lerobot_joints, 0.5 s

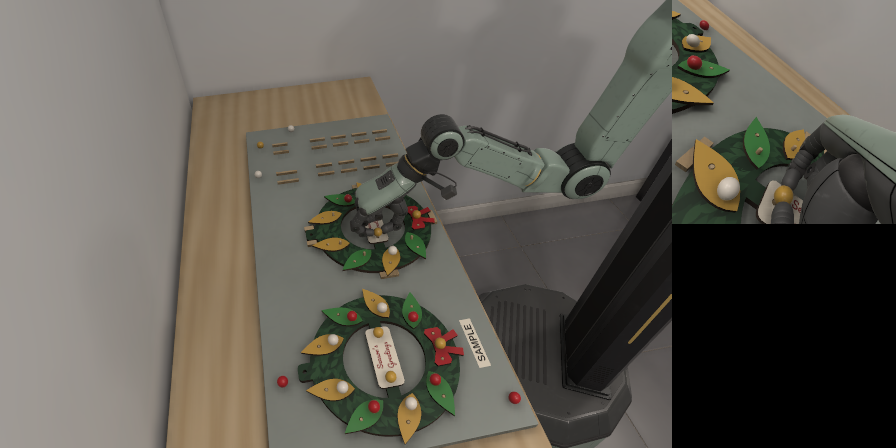R joints -23 5 112 3 -79 -4, 547 233 896, 2 1 -100, 88 47 2, 6, tips 22 39 128, 24 72 130, 8 54 75, -13 52 67. Torso joints 688. Base. Camera 410 901 1636, 23 -65 -72, -95 -30 -3
{"j1.pos": -23.3, "j2.pos": 5.2, "j3.pos": 112.1, "j4.pos": 2.9, "j5.pos": -79.1, "j6.pos": -4.3, "grip.pos": 5, "thumb_x.pos": 22.0, "thumb_y.pos": 38.5, "thumb_z.pos": 128.3, "index_x.pos": 24.4, "index_y.pos": 72.3, "index_z.pos": 130.3, "middle_x.pos": 8.2, "middle_y.pos": 54.0, "middle_z.pos": 75.3, "ring_x.pos": -13.4, "ring_y.pos": 52.2, "ring_z.pos": 66.9, "t1.pos": 687.8, "forward.pos": 0.0, "left.pos": 0.0, "turn_left.pos": 0.0}

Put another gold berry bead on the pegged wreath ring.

{"j1.pos": -23.3, "j2.pos": 4.9, "j3.pos": 111.1, "j4.pos": 3.0, "j5.pos": -77.9, "j6.pos": -4.4, "grip.pos": 0, "thumb_x.pos": 22.8, "thumb_y.pos": 41.7, "thumb_z.pos": 127.0, "index_x.pos": 24.4, "index_y.pos": 69.2, "index_z.pos": 128.6, "middle_x.pos": 8.2, "middle_y.pos": 53.2, "middle_z.pos": 75.9, "ring_x.pos": -13.4, "ring_y.pos": 52.3, "ring_z.pos": 66.9, "t1.pos": 687.8, "forward.pos": 0.0, "left.pos": 0.0, "turn_left.pos": 0.0}
